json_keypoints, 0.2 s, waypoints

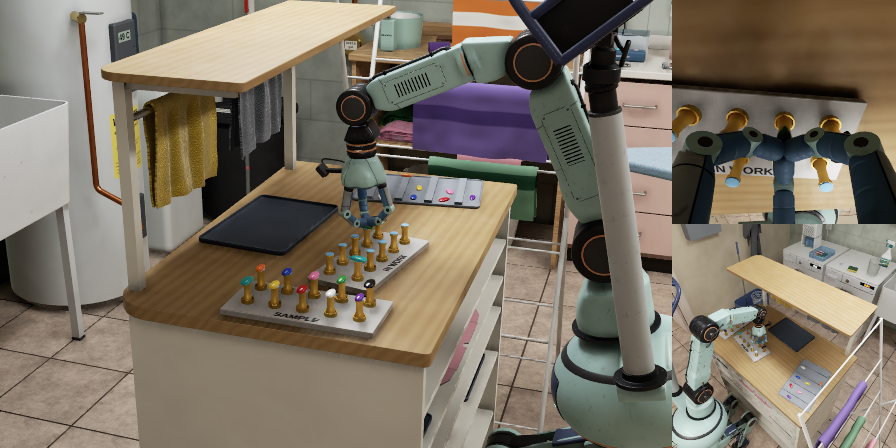R 436 12 907, -9 1 -100, -58 -81 4, 0, tips 0 -9 130, 7 4 130, -6 3 130. Base. Camera -60 1735 1600, 29 -89 -36, -95 -31 0
{"arm": {"points": [446.3, 10.8, 1026.1, 441.5, 20.0, 906.1, 429.8, 3.7, 907.0], "thumb": [0.0, -8.5, 129.8], "index": [6.7, 4.1, 129.7], "middle": [-6.0, 3.3, 130.3]}, "base": [0.0, 0.0, 0.000]}

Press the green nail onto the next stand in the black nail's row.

{"arm": {"points": [447.5, 11.1, 1026.0, 441.5, 20.0, 906.0, 429.8, 3.7, 907.1], "thumb": [0.0, -10.6, 130.9], "index": [7.6, 4.1, 129.9], "middle": [-7.1, 4.3, 130.4]}, "base": [-0.4, 0.0, 0.000]}
